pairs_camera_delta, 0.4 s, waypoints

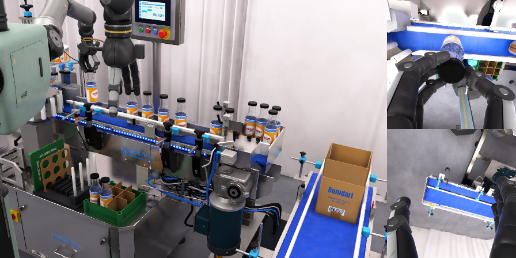R -172 -73 905, -4 91 41, 6 -40 91, 126, tips 0 -75 145, 23 74 147, 0 74 147, -23 74 147. L -549 -318 2018, -3 88 47, 89 24 -39, 34, tips 0 27 144, 23 -11 146, 0 -25 146, -23 -12 146. Base. Camera 1146, 4 -91 -40

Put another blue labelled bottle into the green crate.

R: position x=+1 y=+1 z=+0 rotation rx=+0.1 ry=+0.0 rz=+0.0 | L: position x=+108 y=+35 z=-115 rotation rx=-0.7 ry=-0.4 rz=+0.8 grip=-15 thumb thumb_x=+0 thumb_y=-23 thumb_z=-9 index index_x=+0 index_y=+11 index_z=-5 middle middle_x=+0 middle_y=+14 middle_z=-4 ring ring_x=+0 ring_y=+12 ring_z=-5 | base forward=+0 left=+0 turn_left=+0.0
